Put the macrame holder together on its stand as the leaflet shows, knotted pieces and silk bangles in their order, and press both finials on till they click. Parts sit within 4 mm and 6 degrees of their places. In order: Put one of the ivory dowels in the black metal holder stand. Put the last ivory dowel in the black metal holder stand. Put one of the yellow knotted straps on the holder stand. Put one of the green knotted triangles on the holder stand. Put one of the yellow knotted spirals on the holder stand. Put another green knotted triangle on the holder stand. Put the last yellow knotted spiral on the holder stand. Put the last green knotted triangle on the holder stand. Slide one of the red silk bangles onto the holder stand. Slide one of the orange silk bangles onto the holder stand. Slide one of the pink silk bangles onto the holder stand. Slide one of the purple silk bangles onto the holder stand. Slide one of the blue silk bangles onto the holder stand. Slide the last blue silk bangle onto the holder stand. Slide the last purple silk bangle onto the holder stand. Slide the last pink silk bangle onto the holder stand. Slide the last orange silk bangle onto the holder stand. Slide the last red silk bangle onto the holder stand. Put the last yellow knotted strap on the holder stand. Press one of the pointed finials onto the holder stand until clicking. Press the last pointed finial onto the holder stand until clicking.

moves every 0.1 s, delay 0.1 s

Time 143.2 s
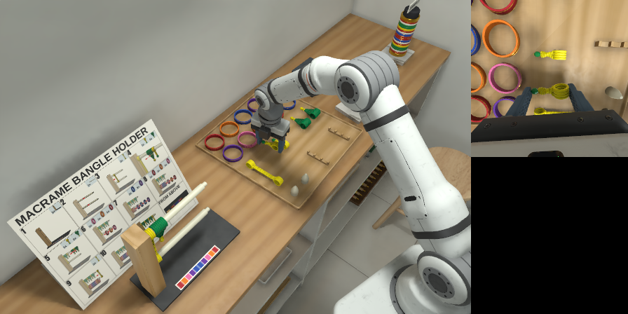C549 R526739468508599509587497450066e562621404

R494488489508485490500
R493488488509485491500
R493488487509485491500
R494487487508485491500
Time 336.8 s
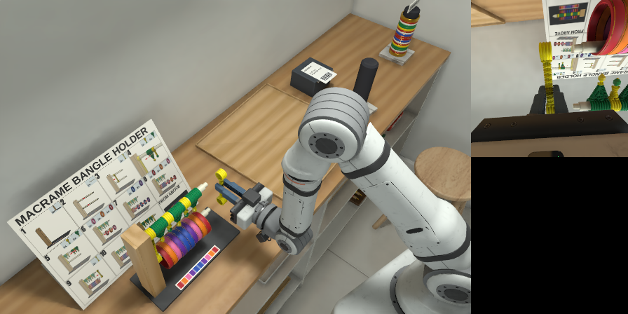C549 R488705406425500566434500425013e538612365

hold
hold
R497499498
R493499496499500500500
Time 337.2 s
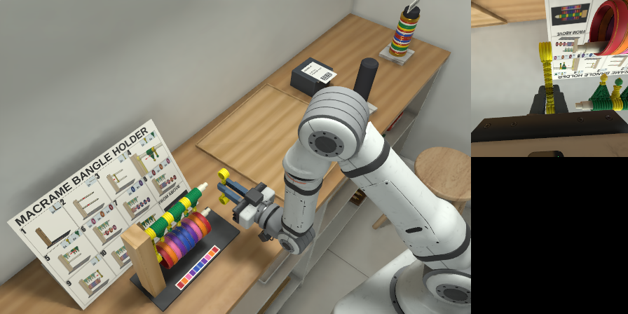C549 R489705407425500566434500425013e538612366

R488499494499500499500
R485499491
R484499489499500499500
R486500488
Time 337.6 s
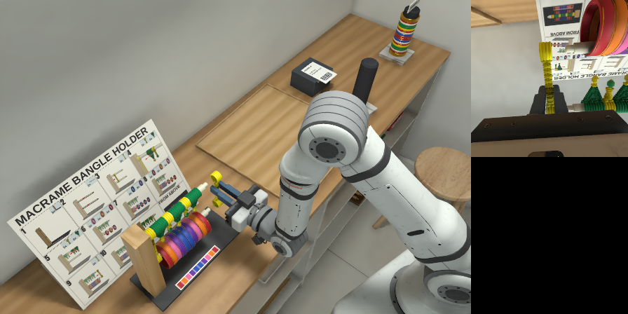C549 R484705404425501566434500425013e538612363

R488500488
R491500490
R496499494
R499499498
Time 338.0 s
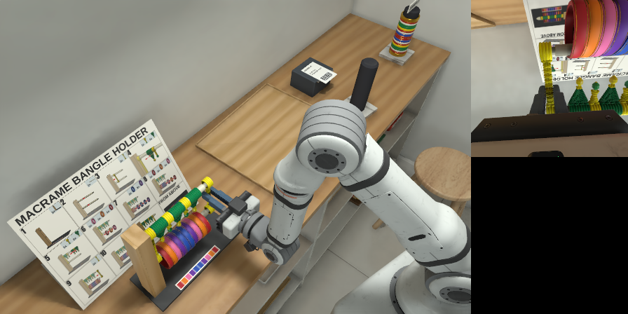C549 R479705399425502566434500425013e536612358

hold
hold
R499500499
hold
R499500498
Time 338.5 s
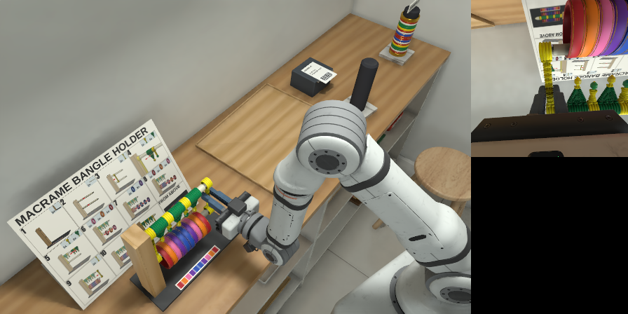C549 R479705399425502566434500425013e536611357

R498500498
R497500497
R497500497
R498500497
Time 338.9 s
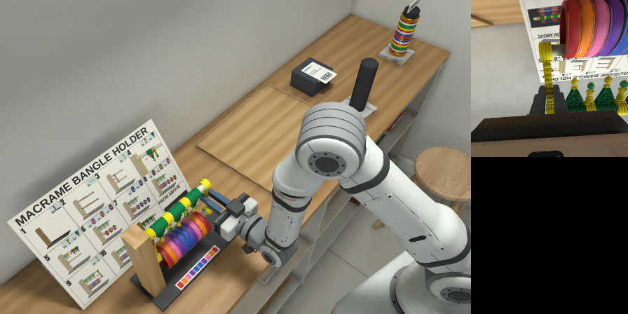C549 R478705398425502566434500425013e535612356

hold
hold
hold
R498500496
R495500493
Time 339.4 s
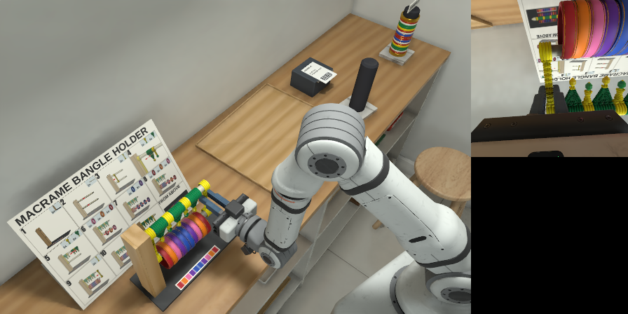C549 R478705397425502566434500425013e535612356

R495500493
hold
R500500499
hold
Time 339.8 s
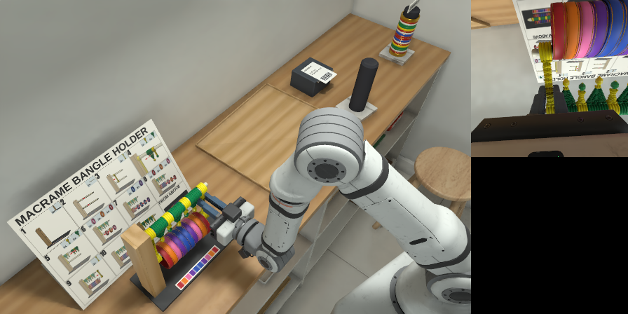C549 R476705395425502566434500425013e534612354

hold
R500499500500500500514
R500499500500500500506
hold
R500500500
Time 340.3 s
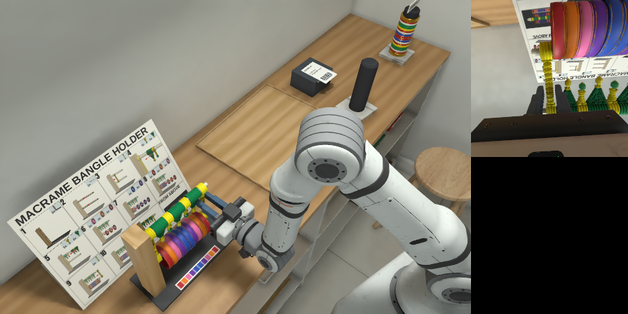C549 R476705395425502566434500425024e535612353

hold
hold
hold
hold
